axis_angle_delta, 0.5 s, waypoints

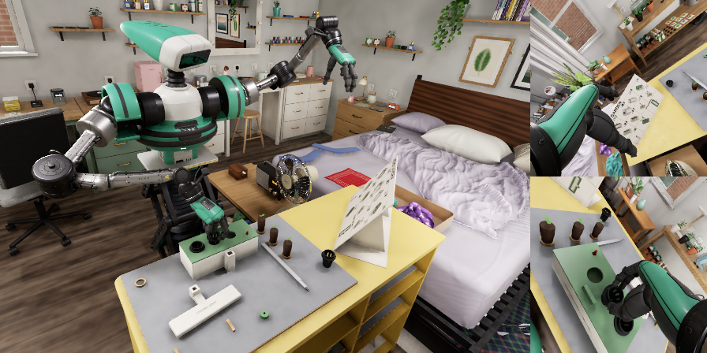R 402 -59 927, 1 0 -100, 87 49 1, 33, tips 16 22 124, 24 68 125, 6 71 126, -10 43 56, -22 42 51. L 369 469 1358, 0 0 -100, -100 0 0, 96, tips 15 12 123, 24 -105 124, 6 -106 125, -10 -40 66, -21 -39 59. Base. Camera 1116 -424 1583, -69 54 -48, 59 80 6

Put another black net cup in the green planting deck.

right position: 0.0 0.0 -1.9; gripper: 1.8; thumb: 0.1 1.4 -0.3; index: -0.2 -0.7 -0.2; middle: 0.1 -0.9 -0.3; ring: -0.1 -0.1 0.0; little: 0.0 0.0 0.0
left position: 0.0 0.0 0.0; thumb: 0.0 0.0 0.0; index: -0.1 0.0 0.0; middle: 0.0 0.0 0.0; ring: 0.0 0.0 0.0; little: 0.0 0.0 0.0
base: 0.0 0.0 0.0
